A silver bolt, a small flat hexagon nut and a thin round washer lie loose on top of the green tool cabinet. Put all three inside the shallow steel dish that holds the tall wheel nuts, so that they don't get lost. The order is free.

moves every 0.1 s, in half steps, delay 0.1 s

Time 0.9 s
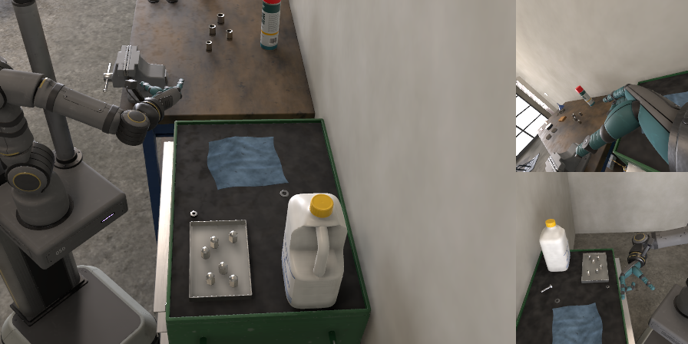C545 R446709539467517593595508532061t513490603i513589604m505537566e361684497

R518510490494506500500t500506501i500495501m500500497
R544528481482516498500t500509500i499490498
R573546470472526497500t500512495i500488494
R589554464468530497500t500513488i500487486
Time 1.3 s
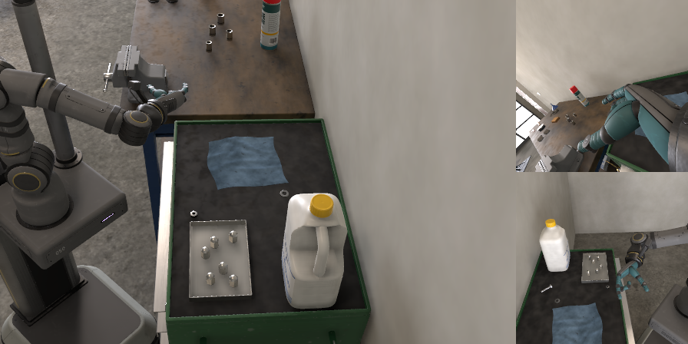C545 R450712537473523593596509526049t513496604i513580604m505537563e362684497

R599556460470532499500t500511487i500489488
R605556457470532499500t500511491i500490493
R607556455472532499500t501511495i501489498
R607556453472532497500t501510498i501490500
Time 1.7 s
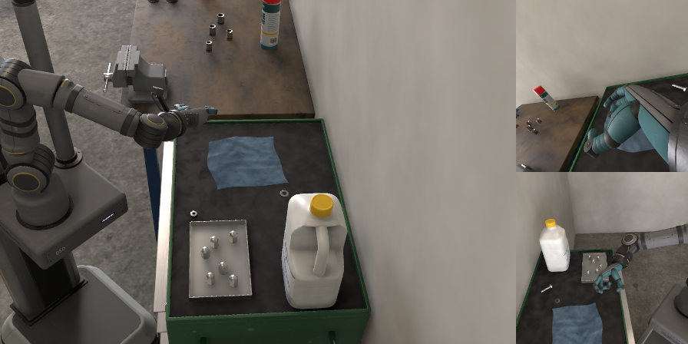C545 R469723531490541591599511506028t513511592i513566591m505537563e371684498

R607554453474532497500t501505499i501495500
R607554453474534499500t500501500i500497500
R607554451474534499500
R607554449474534499500t500501500
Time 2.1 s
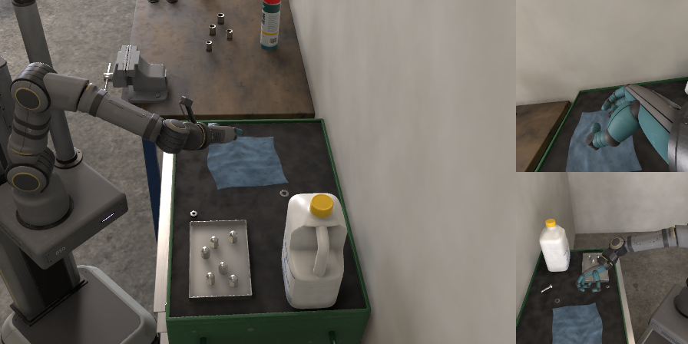C545 R489733523507555583598510485017t514518590i514558591m505537563e383686499

R607554447476534499500t500504500i500499500
R605554447476534499500t500502499i500497499
R603552443476536497500t500507498i501492497m500500498
R602552439476536497500t500501500i500499500m501500500e573550526
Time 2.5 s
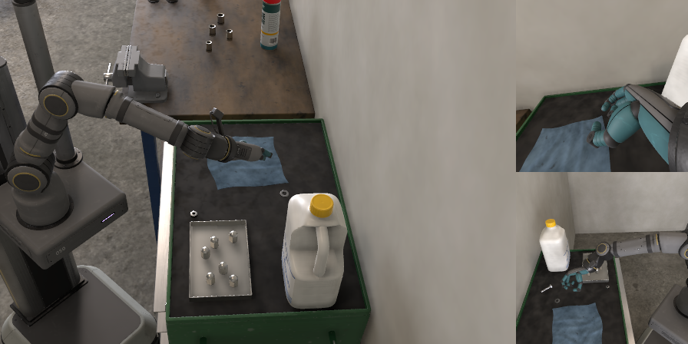C545 R509743514522567571593506465014t514520590i514556591m505536562e396692500

R596552434476538497500t501505499i501496499m500500499
R588550432474540499500t500499501i499504501m500500501
R576546430474540497500i499503501
R564542428476540497500i499504501
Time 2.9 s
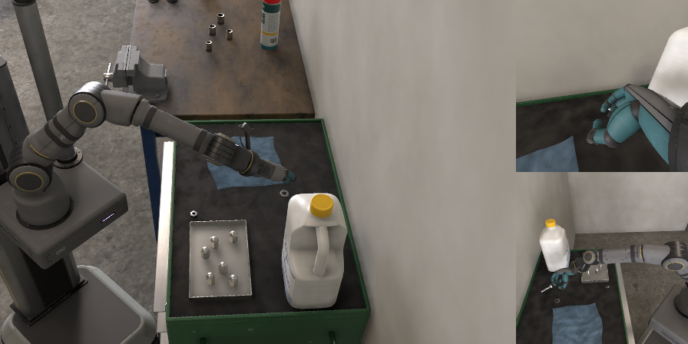C545 R526753502537576553583499444009t514524590i515554591m505536562e409702505

R546536427476540497500
R530530429476538497500
R515518444482530496500
R507508468490518496500
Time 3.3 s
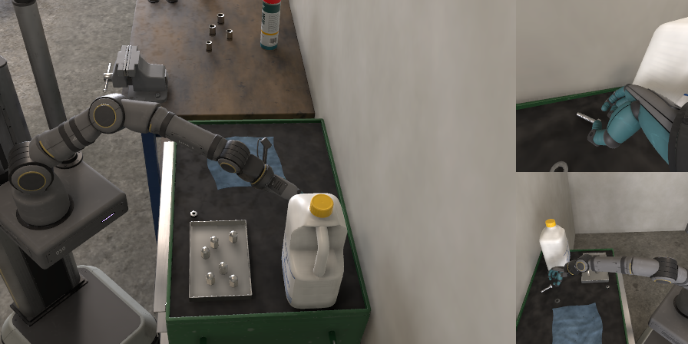C545 R535760489547582532568489427012t514522590i514557591m505536562e418713511

R500502486496508498500
R498500496
hold
hold
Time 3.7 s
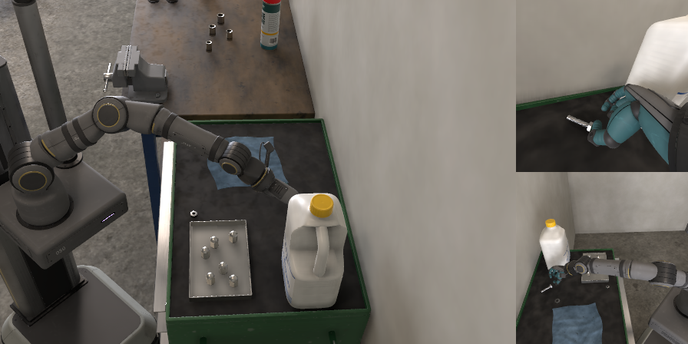C545 R535761486550582527564486424012t514522590i514557591m505536562e419716514

hold
hold
R498498496
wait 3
R504500500
R526514511500502500500
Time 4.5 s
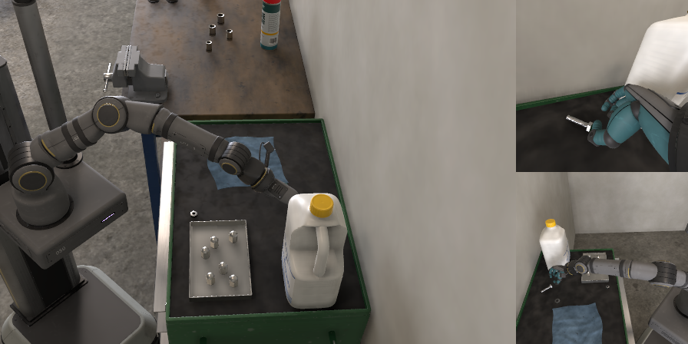C545 R535761486550582527564486424012t514522590i514557591m505536562e419716514

R547530521500504500500
R547548523
R532556517
R514548506500502498500
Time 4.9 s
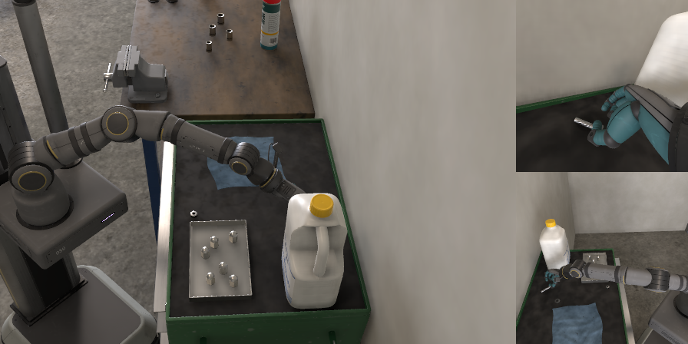C545 R542765489550583526563486423012t514522590i514557591m505536562e424725513

R504534502t500502500i500497500
R500518500t501505500i501495500
R500510498
Ri501495500
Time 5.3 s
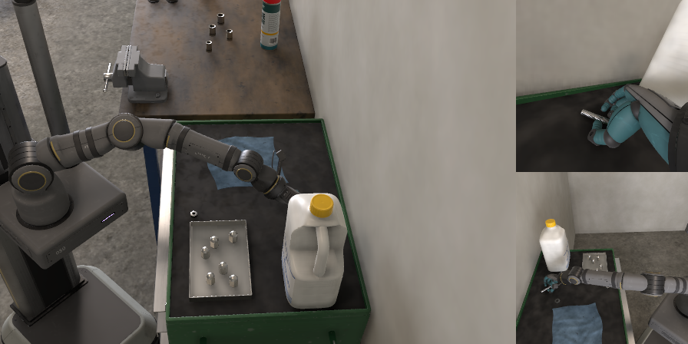C545 R543772490551582526562486423010t514524590i514555591m505537561e425729513

Ri500495500
Rt500501500i500495500
Rt500501500i501495500
Rt500502500i501495500
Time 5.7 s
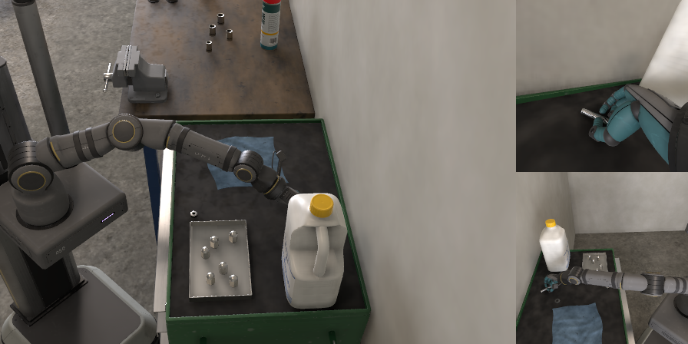C545 R543772490551582526562486423003t515527590i515549592m505537560e426730513

Rt500503500i501495500
Rt500504500i499500500
R498506500t500500499i500498499
R498496500t500502498i500496497m500500501
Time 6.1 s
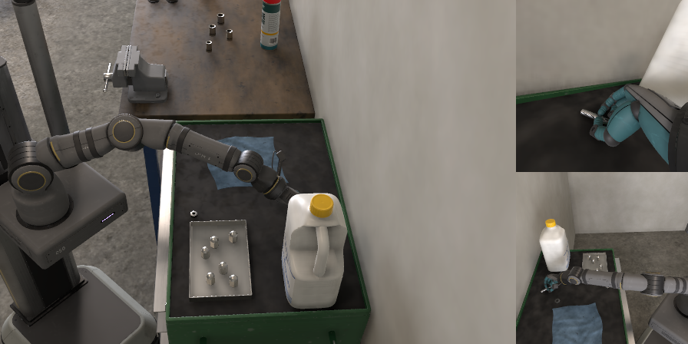C545 R544772490551582526562486423000t515529591i516546593m505536560e426730513

R498484500t500504497i501493496m500500498
R500468500
R500456498i501495497m500500497
R498466496t501504499i501497499m500500497
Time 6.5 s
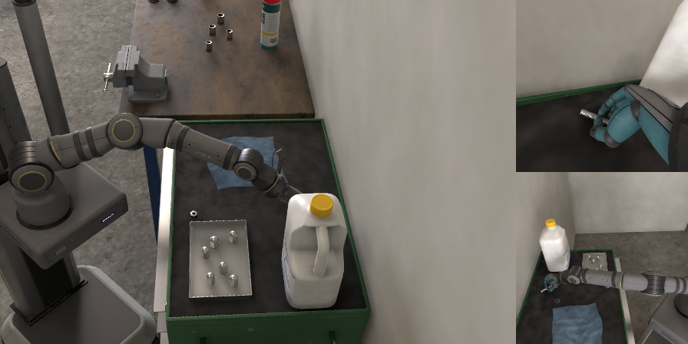C545 R544770490551582526562486423001t514528590i516546592m505537559e425729513

R498482498t501503499
hold
Ri500497498
hold
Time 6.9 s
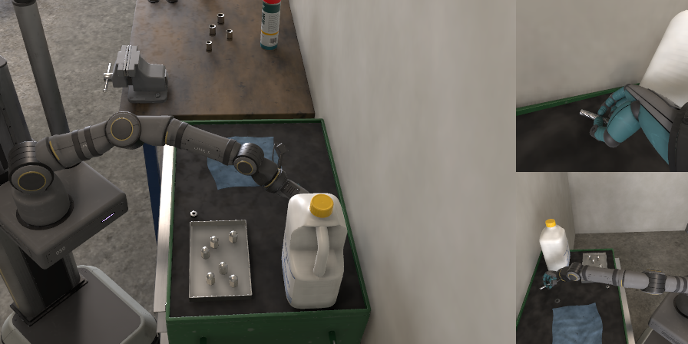C545 R543766490551582526562486423000t515528591i516546592m505537556e425728513

R496494498
R484470494500500504500
R468444487498502508500
R437444470496502510500
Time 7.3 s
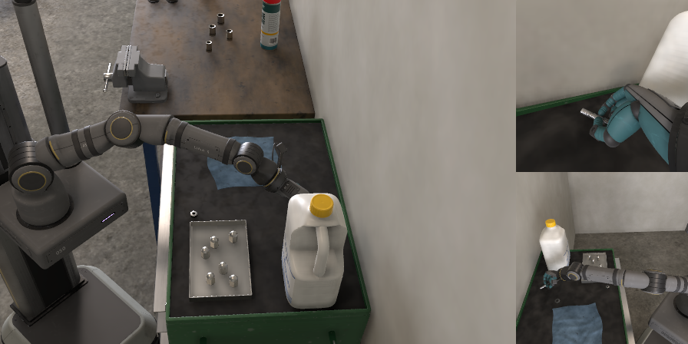C545 R543764490550582526562486423001t515528591i516546592m505537556e424726513

R407464454496502512500e445412525
R389486441498500514500t500504498i501496498e436408516
R386496433498500514500t500505498
R388500425498502514500m500501498
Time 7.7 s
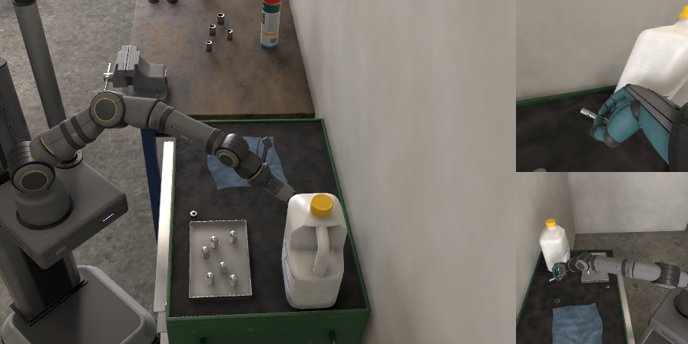C545 R529757483545586523562488423001t515528591i516546592m505537556e416712516

R392500419498502514500t500506497i501495497
R396502413500500516500i501494496m500500498
R402506410500500516500m500500498
R410518408500500514500t501506497
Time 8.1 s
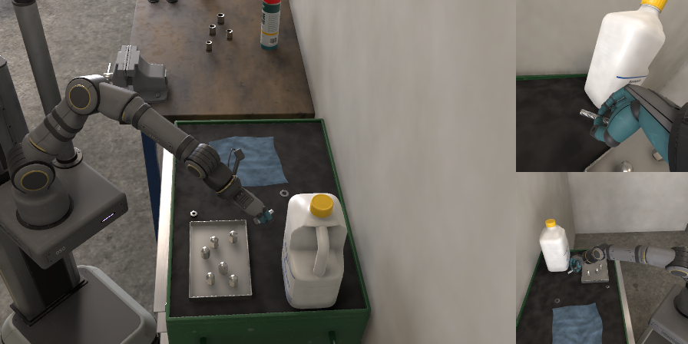C545 R510757469539590522562492422001t514528591i516546592m505537554e406699512

R424534412502502512500i501494497
R450556437502502512500
R475568465502500510500
R492562488502500508500i501495497
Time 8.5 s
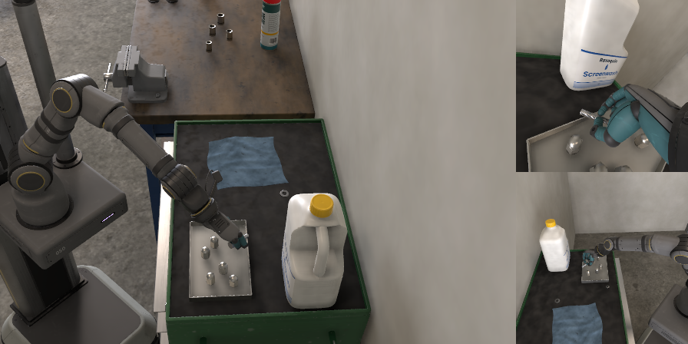C545 R496763454532592522562497422001t515528591i516546592m505537553e402695503

R498544494t500504498i500497498
R498524498500500502500t500501499i500499499
R498510498t500499500i500501500
Rt500498500
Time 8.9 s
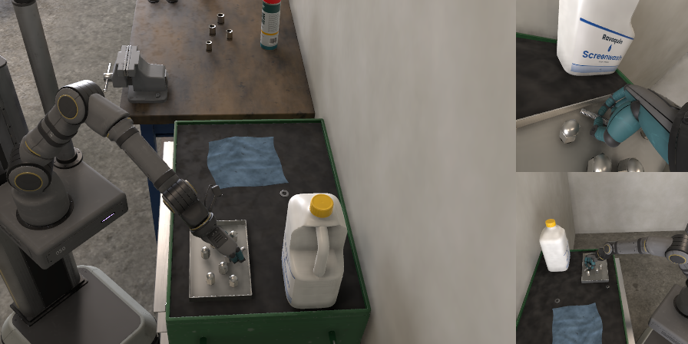C545 R495772452528593523563500422001t515528590i516546592m505537553e404697501

Rt500498500i500502500
Rt500497500i500503500
Rt500494501i499507500m500500501
Rt500497500i499507500m500499505
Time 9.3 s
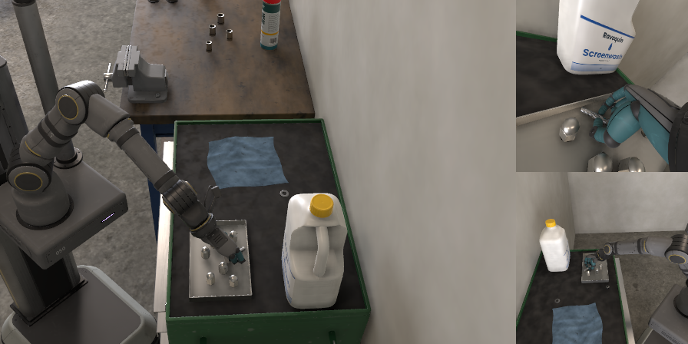C545 R495772452528593522563500422004t515526590i516548592m505537553e405697501

Rt500499500m500499506
Rt500502500m500499506
Rm500500505
Rt500501500
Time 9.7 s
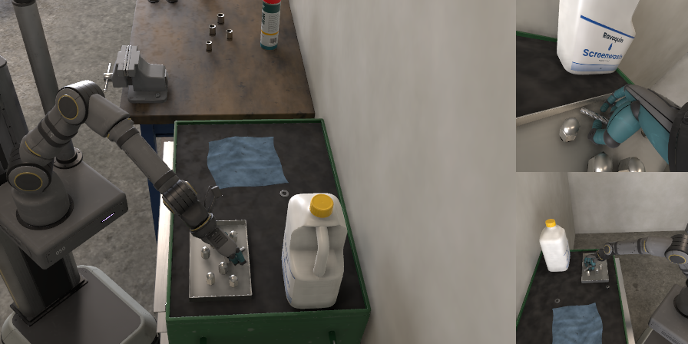C545 R495772452528593522563500422009t514523591i515554592m505536559e405697501

hold
Rm500501502
hold
hold
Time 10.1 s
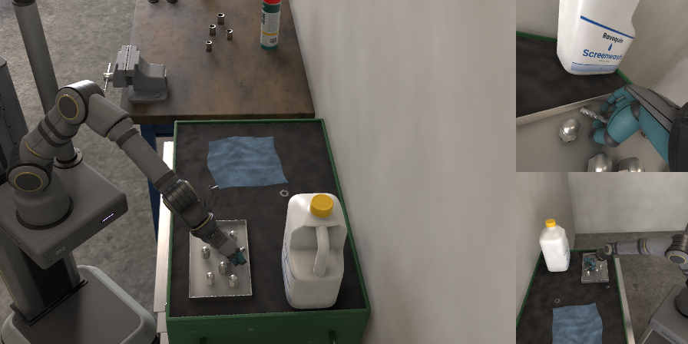C545 R495772452528593522563500422008t514524591i515555592m506536561e405697501

hold
hold
R502482504m499500502
R508462512t500497500i499503499
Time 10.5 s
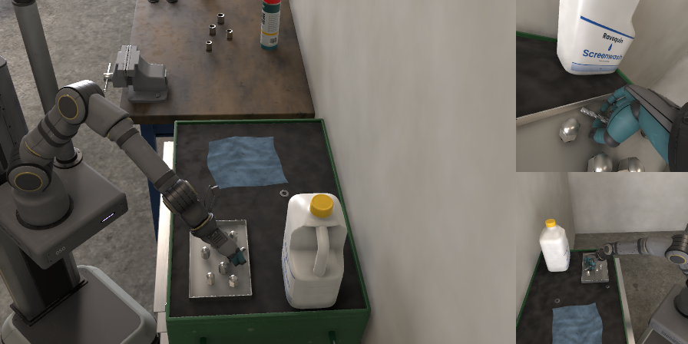C545 R495772452528593522563500422009t514525591i515555592m506537562e405697501

R523442537500498498500t499492500i498508499m500500501e495500534
R537438559500496498500t499491501i498509500m500500499e499504544
R548446581502494498500t499493501i499506500
R554458591t500497500
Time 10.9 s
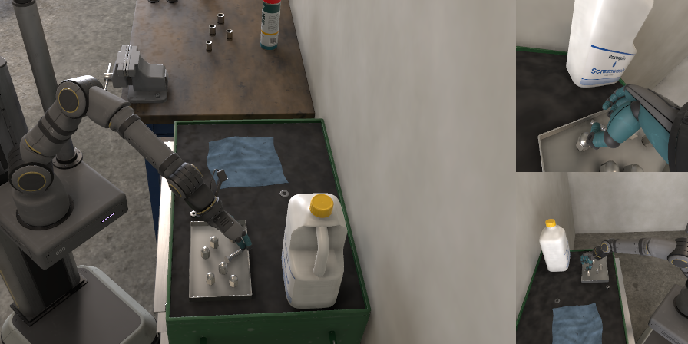C545 R499763460528593523564500423020t514517591i514562592m505537563e404697506

R558470597502496498500
R558480599500496498500
R559488602500494498500
R559496602502494498500
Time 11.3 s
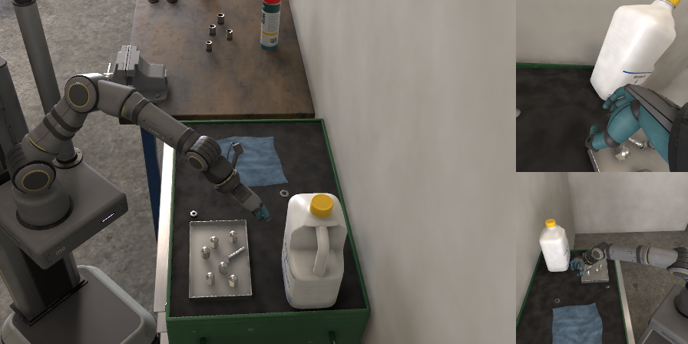C545 R509757478529593524566499425022t514516591i513563591m505537563e406700514

R559504602
R558514597502496498500
R550526585502496498500
R538536567502496496500
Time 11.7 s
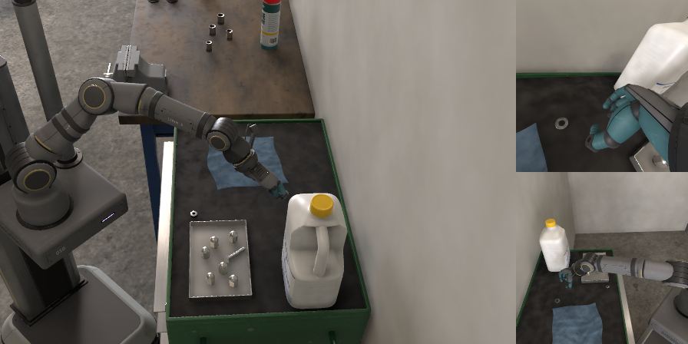C545 R520759496528592526568500427022t514516591i513563591m505537563e411708521

R523528539
R510514518502498498500
hold
hold
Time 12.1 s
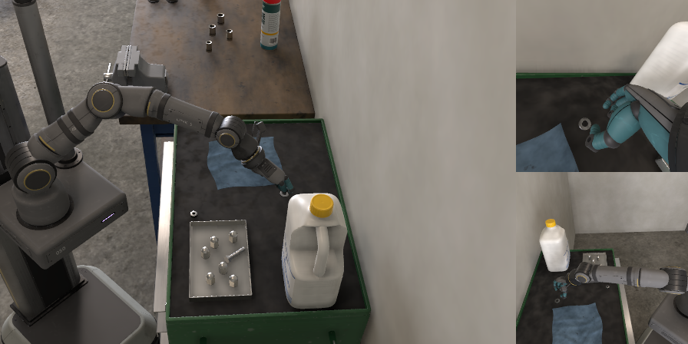C545 R524763504529592527569500428022t514516591i513563591m505537563e414713523

hold
R510518508
R520536518
R520546518e520538510
R512544510
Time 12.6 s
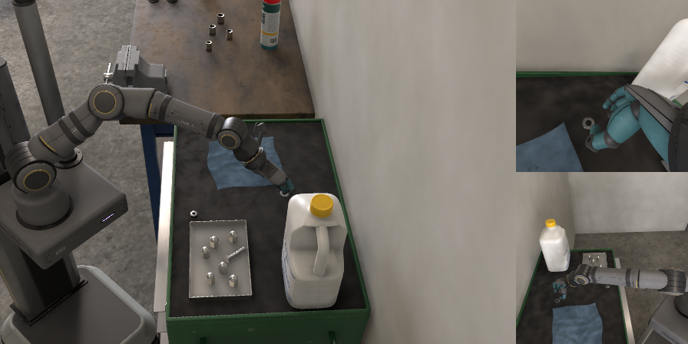C545 R525766505529592527569500428022t514516591i513563591m505537563e415715523

R502532502
R500524500t500503500i500497500
R500514498t501505500i501495500
hold
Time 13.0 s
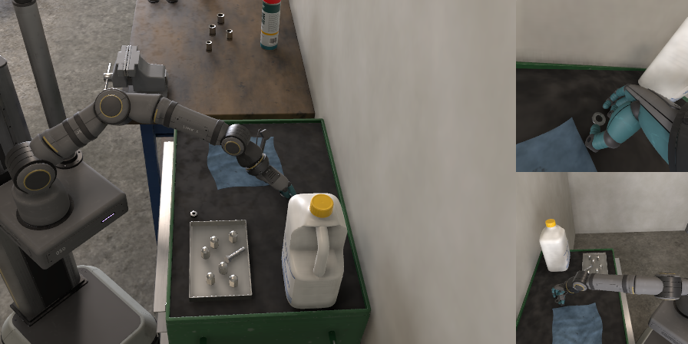C545 R527773507529592528569500428021t514516591i513563592m505537563e417719525

R498502498i500495500
Rt500502500i500495500
Ri501495500
Rt500502500i501495500
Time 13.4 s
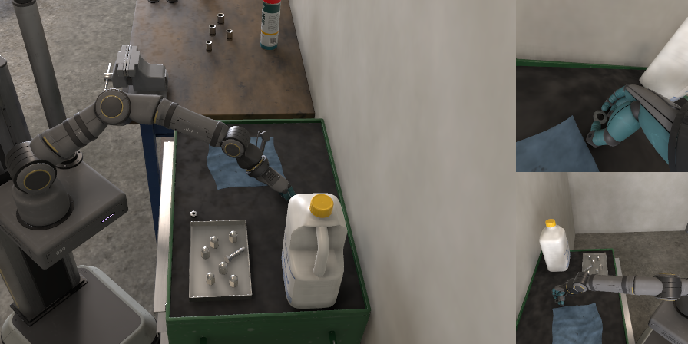C545 R527774507529592528569500428014t515521591i514557592m505537563e417719525

Rt500503500i501495500
Rt500504500i500495500
Rt500500499i500499499
R500498498t500503498i500496498m500500498
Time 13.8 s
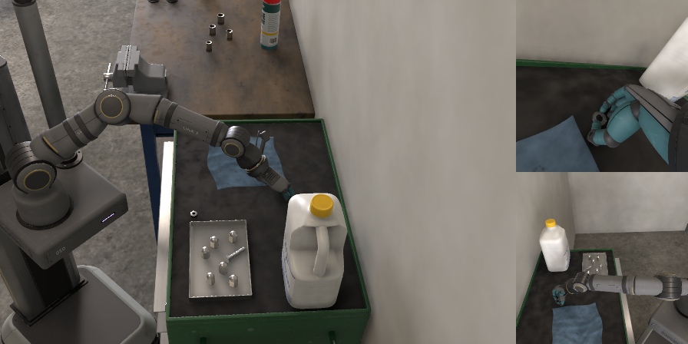C545 R527774507529592528569500428010t514522591i515553592m505537562e417719525

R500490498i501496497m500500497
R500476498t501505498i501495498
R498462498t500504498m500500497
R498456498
